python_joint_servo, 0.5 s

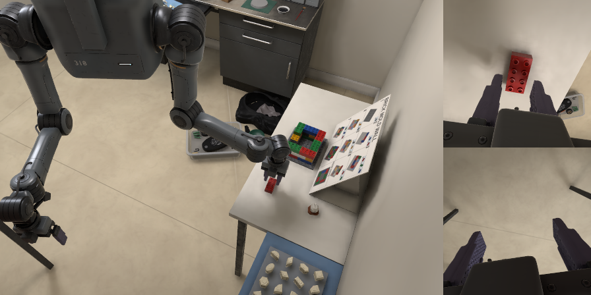R joints 7 0 -6 94 2 -101 4, 468 -206 157, 0 0 -100, 0 -100 0, 94. L joints -2 -10 66 96 36 -85 -124, 138 547 57, 0 0 -100, -36 -93 0, 40. Torso joints 698. Base. Camera 877 394 1193, -62 -4 -79, -5 100 -1
right.servo_j([0.116, -0.006, -0.103, 1.647, 0.032, -1.763, 0.073])
right.gripper.move(0.094)
left.servo_j([-0.028, -0.180, 1.159, 1.682, 0.628, -1.490, -2.158])
left.gripper.move(0.040)
torso.move(0.698)
base.move(0.000, 0.000, 0.000)

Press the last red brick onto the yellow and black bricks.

left.servo_j([0.062, -0.183, 1.265, 1.561, 0.608, -1.372, -2.234])
left.gripper.move(0.000)
